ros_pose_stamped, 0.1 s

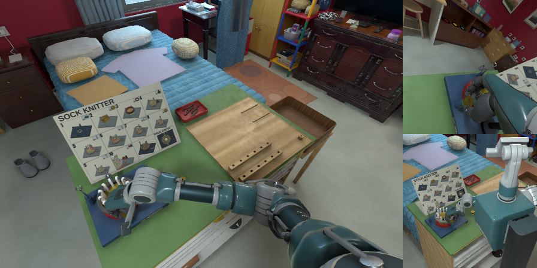R 444 117 97, 0 1 -100, 49 87 1, 17, tips 12 30 124, 24 62 125, 6 63 125, -10 43 56, -22 42 51. Base. Head -20 47. Camera 127 -30 745, 64 -23 -73, -34 -94 0
pose: {position: {x: 0.4440, y: 0.1168, z: 0.0966}, orientation: {x: -0.255, y: -0.967, z: -0.003, w: 0.001}}
gripper: {position: 0.0172}
thumb: {thumb_x: 0.0119, thumb_y: 0.0301, thumb_z: 0.1239}
index: {index_x: 0.0238, index_y: 0.0617, index_z: 0.1252}
middle: {middle_x: 0.0055, middle_y: 0.0630, middle_z: 0.1250}
ring: {ring_x: -0.0098, ring_y: 0.0433, ring_z: 0.0559}
little: {little_x: -0.0219, little_y: 0.0418, little_z: 0.0506}
base: {forward: 0.0000, left: 0.0000, turn_left: 0.000}
head: {pan: -0.349, tilt: 0.821}

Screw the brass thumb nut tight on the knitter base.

pose: {position: {x: 0.4457, y: 0.1167, z: 0.0975}, orientation: {x: -0.291, y: -0.957, z: -0.003, w: -0.003}}
gripper: {position: 0.0026}
thumb: {thumb_x: 0.0189, thumb_y: 0.0574, thumb_z: 0.1135}
index: {index_x: 0.0211, index_y: 0.0479, index_z: 0.1200}
middle: {middle_x: 0.0059, middle_y: 0.0514, middle_z: 0.1198}
ring: {ring_x: -0.0099, ring_y: 0.0435, ring_z: 0.0558}
little: {little_x: -0.0215, little_y: 0.0418, little_z: 0.0505}
base: {forward: 0.0001, left: -0.0001, turn_left: 0.000}
